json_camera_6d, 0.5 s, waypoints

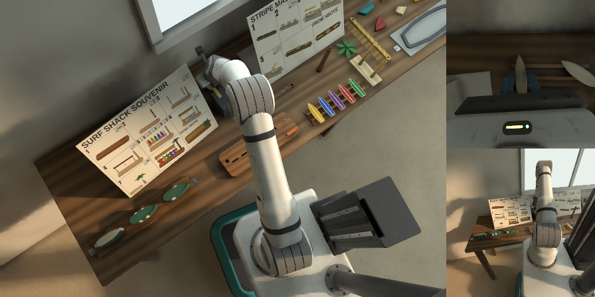R -73 -270 1286, -26 -3 97, 77 -61 19, 27. Base. Camera 1184, -1 -30 -96
{"arm": {"position": [-0.073, -0.270, 1.286], "rotation": [-0.588, -0.789, -0.177, 0.767, -0.613, 0.187], "gripper": 0.027}, "base": [0.000, 0.000, 0.000]}

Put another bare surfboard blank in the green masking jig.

{"arm": {"position": [-0.072, -0.279, 1.267], "rotation": [-0.582, -0.787, -0.204, 0.767, -0.615, 0.183], "gripper": 0.023}, "base": [0.000, 0.000, 0.000]}
